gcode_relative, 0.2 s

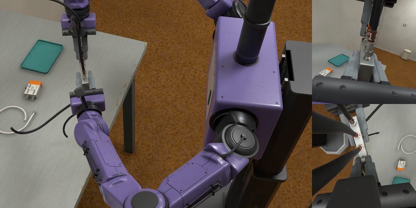R 521 -47 1153, -5 27 -96, 98 21 1, 10. L 505 4 1108, 30 -95 0, -95 -30 0, 24. Camera 231 833 2049, 4 -63 -78, -99 -11 4

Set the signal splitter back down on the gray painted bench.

T1 G91 G1 X-3.8 Y0.5 Z0.6 A-0.1 B-0.4 C-19.3 S0.5
T2 G91 G1 X0.0 Y-0.1 Z0.0 A0.0 B0.0 C0.0 S0.4
